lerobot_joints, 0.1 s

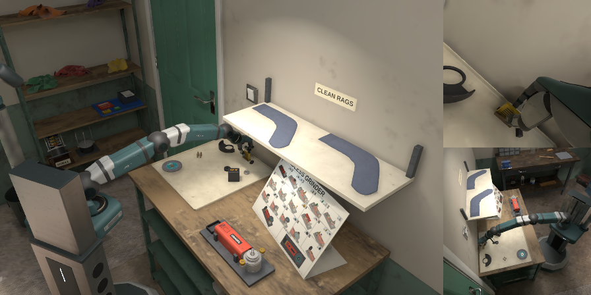R joints 31 70 36 28 0, 779 -408 46, 13 -8 -99, 85 -50 15, 8, tips 15 30 124, 15 63 125, 6 43 75. Torso joints 577. Base. Camera -780 -1002 1139, 76 36 -54, 41 -91 -2
{"j1.pos": 30.6, "j2.pos": 70.3, "j3.pos": 36.2, "j4.pos": 27.8, "j5.pos": -0.5, "grip.pos": 8, "thumb_x.pos": 15.4, "thumb_y.pos": 30.5, "thumb_z.pos": 124.4, "index_x.pos": 15.3, "index_y.pos": 62.7, "index_z.pos": 125.4, "middle_x.pos": 6.2, "middle_y.pos": 43.4, "middle_z.pos": 74.6, "t1.pos": 576.7, "forward.pos": 0.0, "left.pos": 0.0, "turn_left.pos": 0.0}

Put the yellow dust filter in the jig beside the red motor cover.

{"j1.pos": 30.6, "j2.pos": 70.2, "j3.pos": 36.2, "j4.pos": 27.8, "j5.pos": -0.5, "grip.pos": 1, "thumb_x.pos": 15.4, "thumb_y.pos": 35.4, "thumb_z.pos": 124.4, "index_x.pos": 16.3, "index_y.pos": 57.8, "index_z.pos": 125.4, "middle_x.pos": 6.2, "middle_y.pos": 43.8, "middle_z.pos": 74.4, "t1.pos": 576.7, "forward.pos": 0.0, "left.pos": 0.0, "turn_left.pos": 0.0}
